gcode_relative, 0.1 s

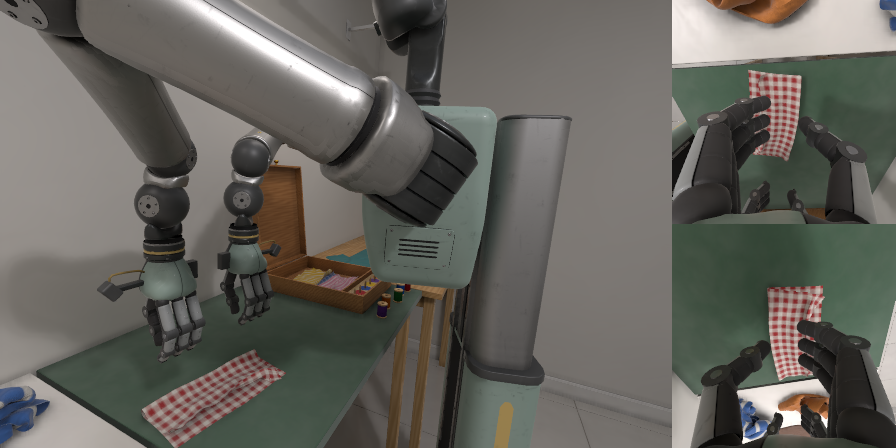R 379 23 138, 0 0 -100, -91 42 0, 31, tips 0 -25 145, 23 24 146, 0 24 146, -23 24 146. L 444 170 137, 0 -1 -100, 91 -42 0, 32, tips 0 26 145, 23 -24 146, 0 -24 146, -23 -24 146. Base. Camera 99 631 437, 15 -98 -16, -99 -16 5

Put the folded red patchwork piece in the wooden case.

T1 G91 G1 X-0.1 Y-1.2 Z0.1 A0.1 B0.0 C0.0 S31.6
T2 G91 G1 X-0.1 Y-1.2 Z0.3 A0.1 B0.0 C0.0 S32.4
M100 (base) -0.1 -0.7 0.0
